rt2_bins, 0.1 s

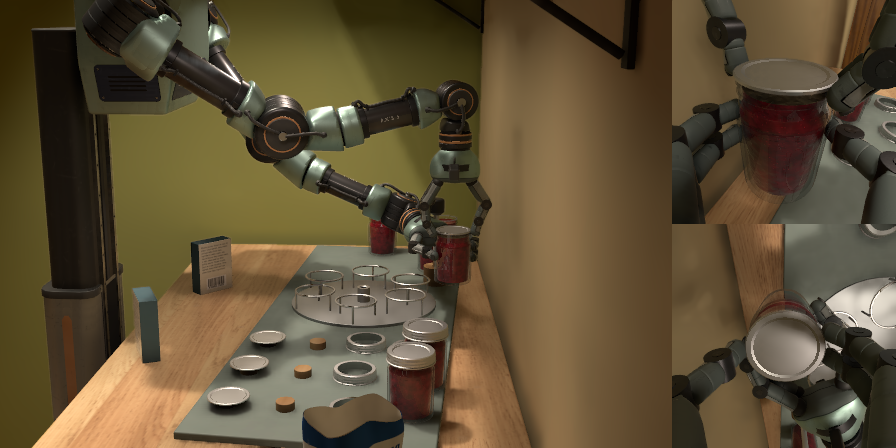R 634 -96 202, 1 0 -100, -100 2 -1, 60, tips 0 -39 145, 12 38 147, -12 38 147. L 631 -94 153, 41 -91 -12, -91 -41 0, 61, tips 0 39 145, 12 -39 146, -12 -40 146. Base. Camera 541 -1708 587, -8 97 -23, 100 8 -1

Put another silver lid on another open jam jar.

0 128 128 129 128 128 130 123 128 127 128 128 129 128 128 129 128 128 128 128 128 128 128 161 128 128 128 128 128 128 128 128 128 128 128 128
